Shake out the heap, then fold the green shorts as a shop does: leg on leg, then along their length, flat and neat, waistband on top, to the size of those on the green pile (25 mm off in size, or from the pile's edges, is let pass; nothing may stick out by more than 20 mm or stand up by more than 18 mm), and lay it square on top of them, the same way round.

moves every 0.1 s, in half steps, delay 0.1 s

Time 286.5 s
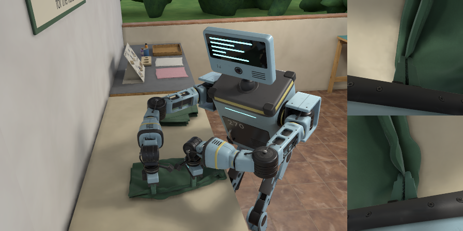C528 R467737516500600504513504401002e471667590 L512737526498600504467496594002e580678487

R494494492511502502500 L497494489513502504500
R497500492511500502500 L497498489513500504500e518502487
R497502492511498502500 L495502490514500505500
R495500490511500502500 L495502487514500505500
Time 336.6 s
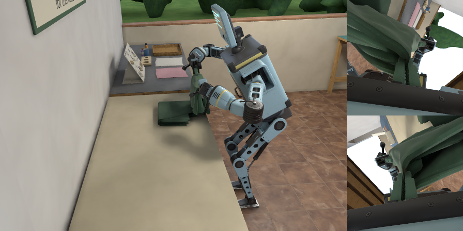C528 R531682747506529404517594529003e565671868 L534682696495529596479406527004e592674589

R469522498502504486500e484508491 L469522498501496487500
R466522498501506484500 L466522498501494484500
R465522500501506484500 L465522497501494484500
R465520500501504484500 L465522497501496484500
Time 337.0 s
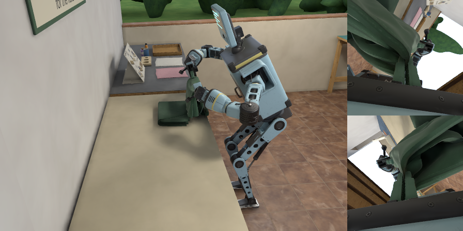C528 R524687746506529404529591529003e561672866 L527687695495529596468409526004e587678590

R463518498501506484500 L465520497501496484500e475506509
R462520497501506484500 L462518497501494484500
R465518500501504487500 L465516497500494486500
R479510499501502493500 L480510498
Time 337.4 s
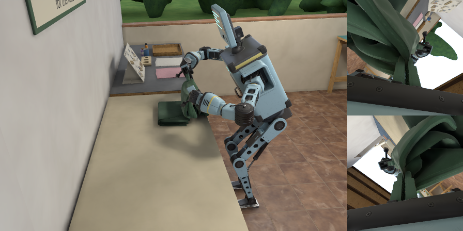C528 R516691746506529404540587529003e557675863 L519691695495529596457413524004e582680593

R493502502500502497500 L493504499
R501500501
hold
hold
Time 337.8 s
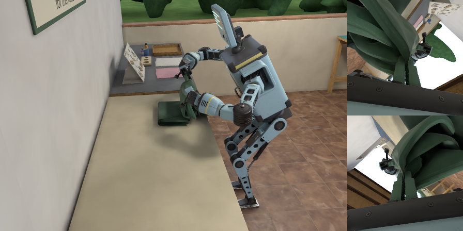C528 R515692746506529404542586528003e556676861 L517692695495529596455414524004e580681594

hold
hold
hold
hold
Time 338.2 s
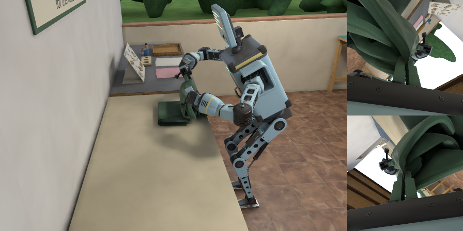C528 R515692746506529404542586528003e556676861 L517692695495529596455414524004e580681594

R483508501501502493500 L483508498500496492500
R465516500501504484500 L465516497501494484500
R458522498501506482500 L457520496501494482500
R458522498502506483500 L459522497501494482500
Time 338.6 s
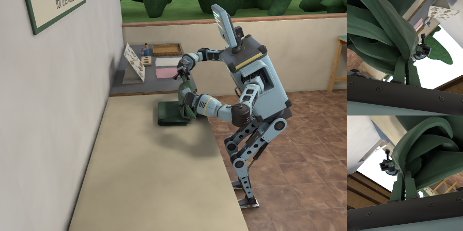C528 R510695746506529404549583528003e554677860 L513695695495529596448417522004e577682595

R460520498502506483500 L459522497502494483500
R459522497501506482500 L460522496501494484500
R458524498501506482500 L460522496499494483500
R458522498502506483500e485524478 L457522496501494482500
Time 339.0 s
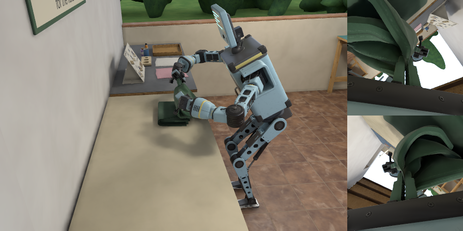C528 R501700745506529404561575527003e549679855 L504699694495529596437425519004e572685599

R460522498502506483500e487528476 L459524497501494482500
R460524498502508483500 L459524497499494483500
R459524500501506484500 L460524496499494483500
R459524500499506483500e484524474 L460524496499494483500
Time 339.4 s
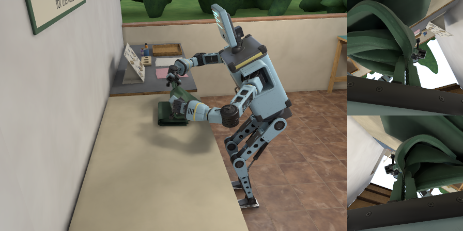C528 R492705744506529405571566525003e546684850 L494705694495529596427434516004e566687603

R460526498501506482500e485524472 L460526496501494482500
R460526498502506483500e484516471 L460526496501492482500
R460524498502506483500e484514471 L460524496499492483500
R462526500502506483500e486524468 L462524497501494484500
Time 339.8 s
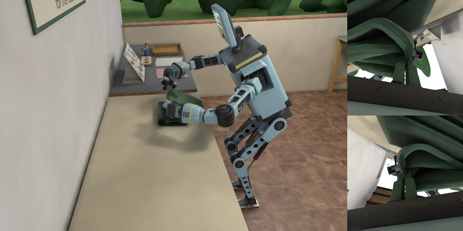C528 R483710744506529404580556522003e542688843 L486710693495529596418444512004e560689609

R462524500501508482500e486518471 L463524498499494483500e477516530
R465522500501508482500e485508472 L466524498499494483500
R469522498502506483500e486510471 L469524495501494482500
R470522500502506486500e488516469 L470520497501494484500
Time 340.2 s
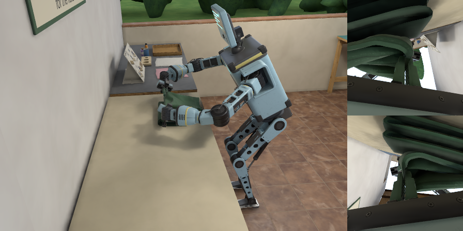C528 R475716744506529404588544519003e538692836 L478716693495529596411456509004e554692615

R480514501501504490500e494512480 L483512498500496492500
L493504499
hold
hold
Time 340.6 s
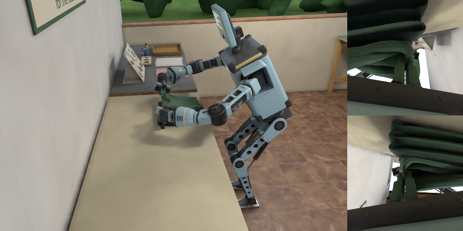C528 R472718743506529404591539517003e536694832 L475718693495529596408461507004e551693619

hold
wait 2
R490508502501502493500 L491508497500498492500
R480514501501504484500 L480516498501494484500
R476516499501506482500 L474518498501494482500e485514530
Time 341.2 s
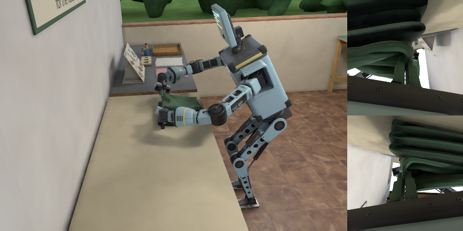C528 R471719743506529404592537517003e536694831 L474718692495529596407463506004e551693620

R476516499502506483500 L476516497501494482500e485516530
R480514501502506483500e494510475 L483516498499494483500e488508524
R484514499501508482500 L484514499498494482500
R484514499502508480500 L484516499499494480500
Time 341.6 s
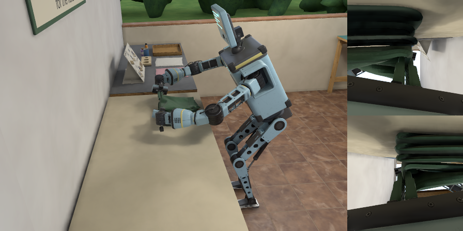C528 R466722743506529404596524514003e534695825 L469722692495528596403476502004e547696626

R484512502501506482500 L486516498499494480500
R490506502501504490500 L491512497
hold
hold
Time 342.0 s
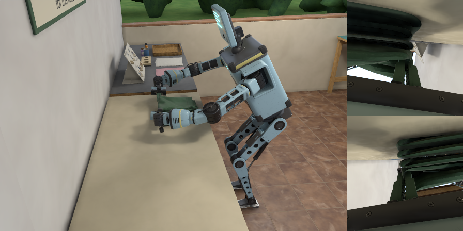C528 R464724743506528404599512509003e532696821 L467723692495528596401488498004e545695630

hold
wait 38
R497502500501500499510 L499510499497500500510
R497500500501500499506 L499508499496500499505
R499498501 L500500500
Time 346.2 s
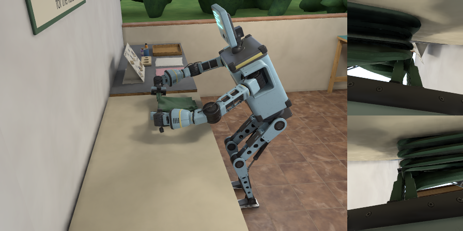C528 R464724743505529404599511509008e532696821 L467724692495528596401488498014e545695630

R500496500501500501505 L500496500500500500505
R500496500 L500496500
hold
R500500500
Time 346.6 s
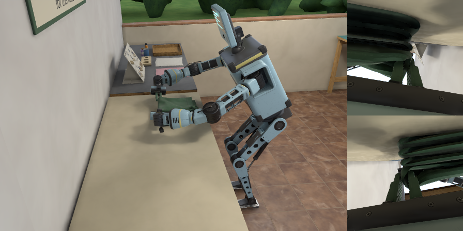C528 R463723743505530405599511509014e532695821 L466723692495529596401489498009e545695630

R500500500 L499500499
R500498508 L501498490
R499498518 L501498482
R499500524 L502498477
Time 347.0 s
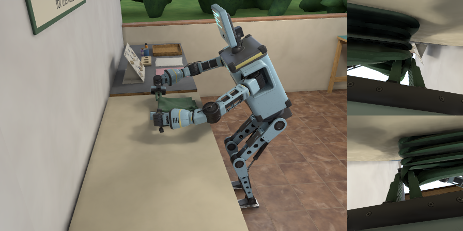C528 R463723744505530405599512509014e532695822 L466723691495529596401488498015e545695630

R498500523 L501498479
R499498521 L501500479
R498496523 L501498476
R498496528 L502494469497500500500
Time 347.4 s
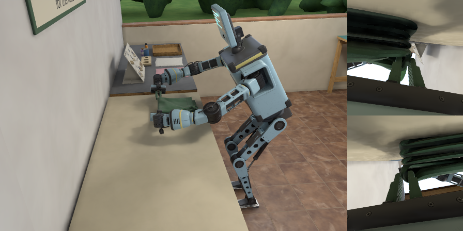C528 R463723749505530405599512509014e533695824 L467723686495529596401488498015e545694628

R498492531 L502492463
R500490533503500500500 L502490460
R498490531 L503492465499500499500
R498494520 L501494479
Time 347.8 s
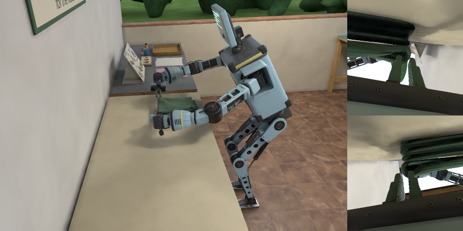C528 R463721755505530405599511509014e534694827 L467721678495530595401488498015e546693626

R500500506
L500500500
hold
hold
hold
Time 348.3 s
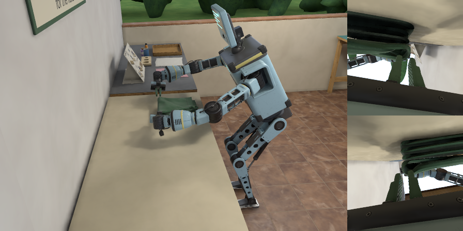C528 R463720758505531405599511509014e534693828 L467720676495531595401489498015e546692625

R499502499 L500502500
L499502501
R499502499 L499502501
hold
hold
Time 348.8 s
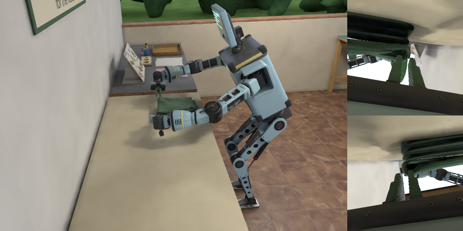C528 R462721758505531405599511509014e534693827 L467721676495531595401489498015e546692626

hold
R510476507511500500500 L513476495489500500500
R523452513523500499497 L525452488477498498497e529458437
R529440519525502499500e513442559 L532442483473498497500
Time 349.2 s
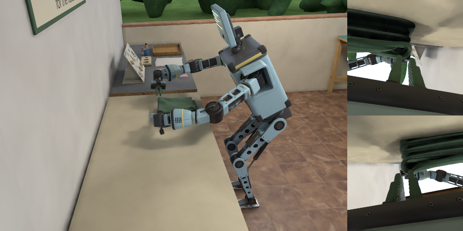C528 R463717759505536407599511510014e534692830 L469717675495536593401489498013e548691623

R530444517525502499500 L531444485474500495500
R526444519525500499500 L526444486474500495500
R526444516527500498500 L528444488474498495500
R528442505528502499500 L530440495473498497500
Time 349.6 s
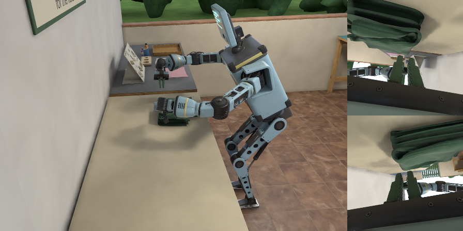C528 R470705763505554416599508511011e537679841 L475705672495554584400492499012e553679612

R534440493533502500497 L533438503467498497497
R535438489534502499500 L533438509465498497500
R532436489533502500500e494430495 L533438509467500497497
R532438489534500502500 L531438508467500497500e496440504
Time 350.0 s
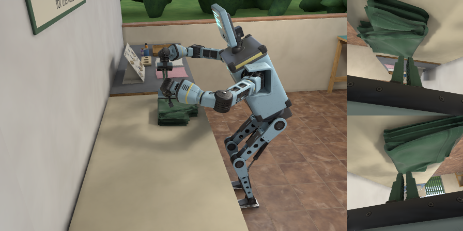C528 R477691761503573432599505510006e537666844 L483691673495573568400494499006e555667607

R534438488534500502500 L531438508467498497500e495434509
R535436489533502500500e494462486 L531436508467498497500e491438516
R534438490534502499493e492436468 L531438508466498495494e492470509
R532434489535502500500 L531434508465498497500
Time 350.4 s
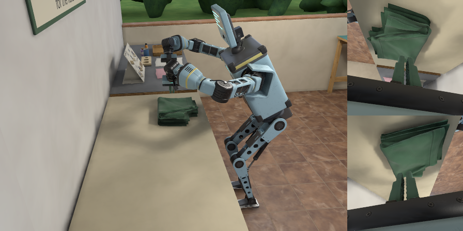C528 R485678759502588452599503510006e536653840 L490677674497588547400497499000e554654609

R534432488535502500500 L531434508466500495500e490428531
R536438490534502499500 L534436507466498495500e497418533
R532436492531500502500 L531436508467498497500e494434536
R518460495520500502500 L520460505480500498500
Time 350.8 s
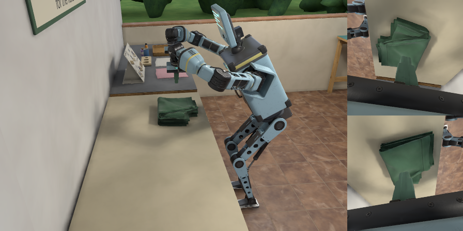C528 R493663757501597477600501509000e535636830 L497663676498597523400499497000e552641616

hold
R499502499
hold
R504506498501500499500 L501506501500500500510
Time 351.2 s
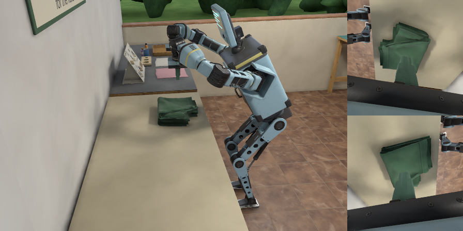C528 R494660756501598483600501509000e535631826 L499660676499598517400500498000e551636619

R518538495504500498500 L502538507497502500508
R534574490506502500500 L502574513492506500513
R541590489507502501500e499524518 L500590514492508500500
R542590490508502500500 L503588514492506500520
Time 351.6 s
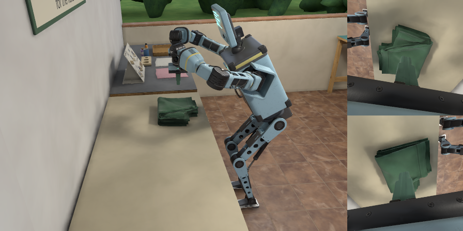C528 R499671754501599486600501508000e534635828 L499670678500599513400499501005e550640618

R544588489508502500500 L506590514492506500500e490526502
R543588486508502500500 L505588515492506500506
R544590489508500500500 L503590514492506500500
R541586489508500500500 L503586514492508500507
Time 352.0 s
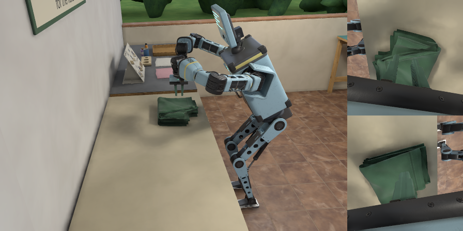C528 R509691752500600493600500507000e533640829 L500690682500600507400500505026e548647618

R536576490508502500500e488518486 L502578513493506499500
R531564491507502501500e491508486 L502566510494504500500
R528560491e498480482 L503558508496504502500
R518556495503500500500e501468479 L502550507
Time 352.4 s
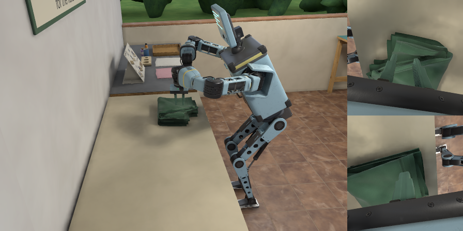C528 R516707750500600499600500506000e530644826 L500707684500600501400500509033e545654620

R506548500e501472479 L500544503
R500548500e499480480 L500542500
R499546501e499482480 L500540500
R501536501e501480482 L501534496
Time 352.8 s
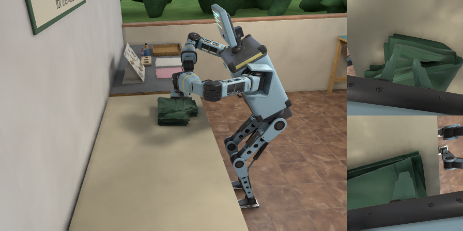C528 R518719749500600500600500506000e530638822 L500717685500600501400500510033e544658621

R503520500e501484484 L501524493
R503514500e501486487 L501520490
R503514500e501488487 L501520493
R501514499e501486484 L501520493
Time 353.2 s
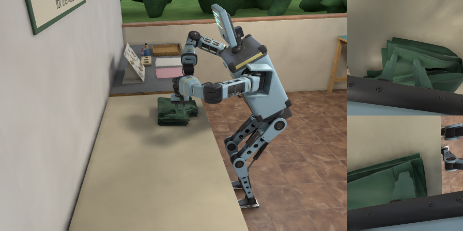C528 R518724749500600500600500506000e530635818 L501723683500600501400500510033e544661620

R501514499e501486484 L500518492
R503512500e502484483 L500516492
R503510500e502486486 L501514493
R503508500e502488486 L501514496
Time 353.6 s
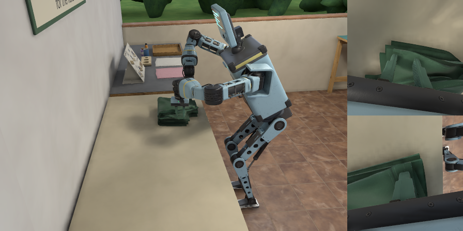C528 R519726749500600500600501506000e531632814 L500726682500600501400500510033e545663619

R503508500e502488486 L501512496
Re503490491 L500510497
L500510497
hold
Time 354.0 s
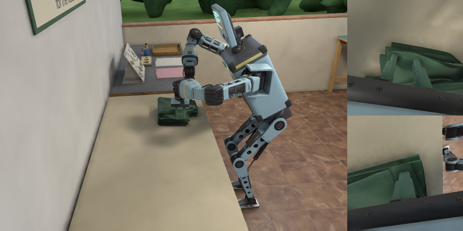C528 R519727749499600500600501506000e531629812 L501727681500600501400500510033e545663619

hold
R500502500
hold
R500506500
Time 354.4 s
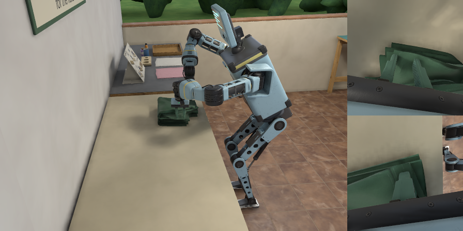C528 R519728749499600500600501506000e531629812 L501728681500600501400500510033e545664618

R501508499
R507506498e502488486
R510506498e508474477
R513506498e508476477
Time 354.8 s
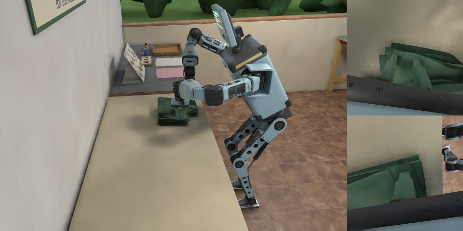C528 R520728749499600500600501506000e531628811 L501728681500600501400500510033e545664618

R514504500500500497500e508480480
R514504500e508480480
R513504501e509480478
R514502500e509480478
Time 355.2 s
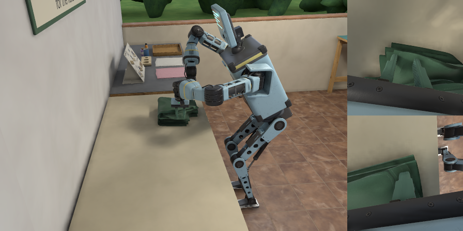C528 R522728749500600500600500506000e534622806 L501728681500600501400500510033e545664618

R511502500e508482483
R508502500
R503502500
hold
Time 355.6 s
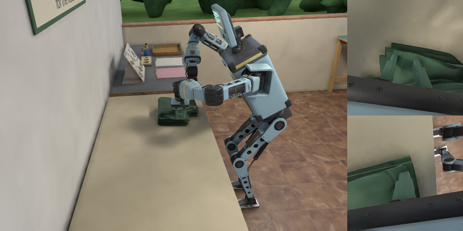C528 R524728749500600500600500506000e535619802 L501728681500600501400500510033e545664618

hold
R500504500
R500506500 L499504499
R501508499 L499506499
R501510499 L500508497
R500510500e500500489
R500512500 L498508496
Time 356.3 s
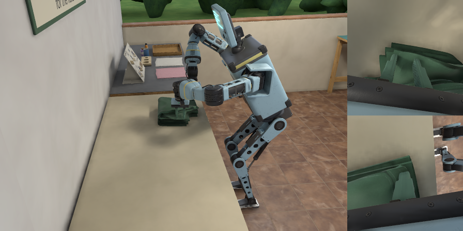C528 R524729749499600500600501506000e535619802 L501728681500600501400500510033e545664618

hold
hold
hold
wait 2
R500498500 L500496497
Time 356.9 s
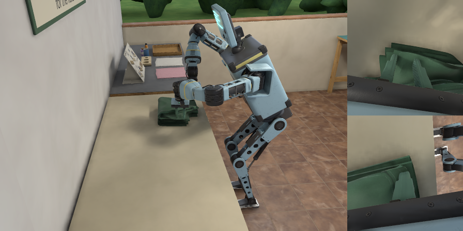C528 R524729749499600500600501506000e536618801 L501728681500600501400500510033e546664618

R500482500e501502520 L498482496
R499470499e501506534 L499470499
R499466499e500508538 L499466501
R497464500e500510535 L501468501
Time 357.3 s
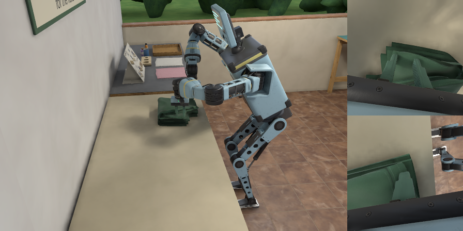C528 R524724749500600500600500506000e536619805 L501723680500600501400500510033e546662618

R494466500500498500510e501508534 L500468503500504500496
R487470502497492500507e501512534 L509474511500516500500
R479474505496486502509e500516538 L518478522501528501493
R475476506496484502500e500516535 L521480528503534503500
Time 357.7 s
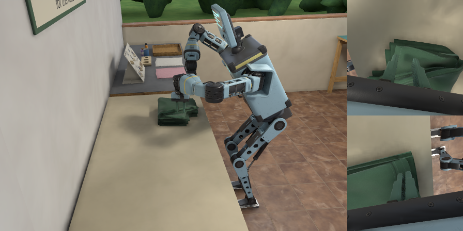C528 R522717749500600498600500510006e536621813 L502717682500600501402499518025e546659618

R475478506494484500504e500520535 L519482529506534503496
R475478506494484500500e501516531 L522484529506534503500
R476478505493484502504 L522484529503534503495
R475476504494482503500 L521482528503534503500
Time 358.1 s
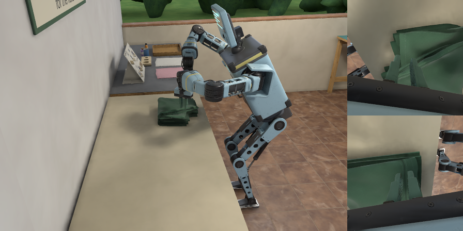C528 R517712751500600494598502522016e536625821 L507713689498600505410496543016e546658619

R475476506496482502504 L521482528504534501496
R475478506494484500500 L521482528504534501500
R473478505494484500504 L521482528504534501497
R475478506496484502500 L521482528504534501500
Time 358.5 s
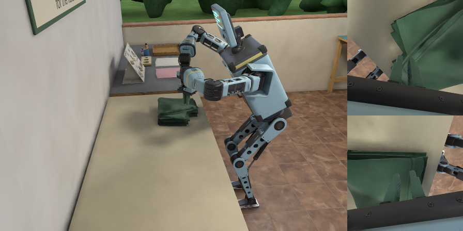C528 R511706752500599490594504535024e537626825 L511709695498600508424493565008e545657620

R476476505493484502505 L522482526504534501500
R476476505493484502500 L522482526503534503500e495490509
R475476506496482502504 L522482529504534504492e493488513
R475476506496482502500 L522482529506534503500e493492513
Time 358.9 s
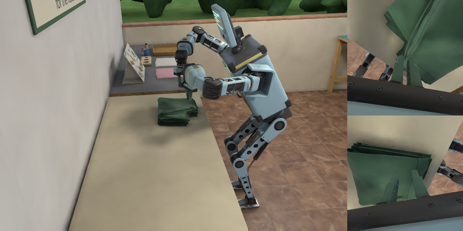C528 R506701753500599485588507546033e538628829 L516705701498599511444490582001e543655622

R478478506494484500500 L521482525504532501500
R486488503 L513490515503518500500
L503498506500506500500
hold
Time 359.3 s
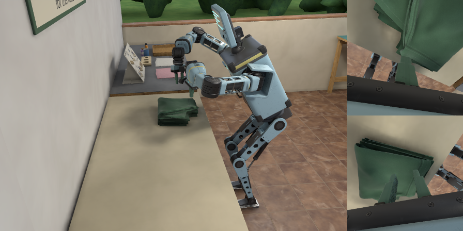C528 R502697754501598483584508554033e538630830 L520702705499599514460487591000e542654624

hold
R501502499500484503500 L500502500500510500500
R503506497500468503500 L499504501499518501510
R504508496500462503500e494508497 L499504501499522501507
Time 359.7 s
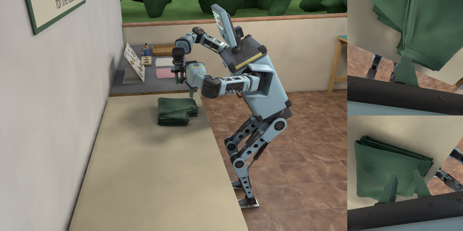C528 R502697754502598483579509561033e538630830 L520702705500599513465487593000e542654624

R504508498502462504500e496504496 L500504503499522501505
R504508498502462504500e494508497 L500504503499522501500
R504506496500462503500e493510496 L499506501499522501500
R503506497500464503500 L496506502499522501500
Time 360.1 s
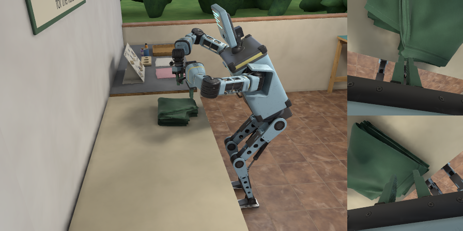C528 R503699753504599484557511581033e536632830 L520703706501599512482488598006e541655625

R504508498500464503500 L499504501499522501503
R504508498500462503500 L499504501499524501500
R503506497502462504500 L499504501499524501503
R503506497502462504500 L499504501499522501500
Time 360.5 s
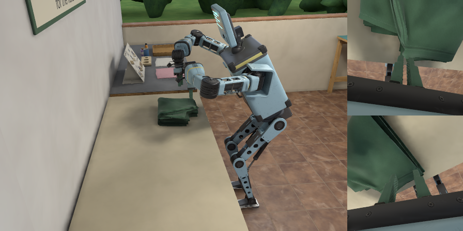C528 R503701753506599486532512594033e535635829 L519704706502599511500489599012e540656626

R504506498501464501500 L500504503499522501500
R503506497500464503500e496504493 L500504503497522500500
R503508497500462503500 L499504501497522500504
R504508498500462503500 L499506501497522503500
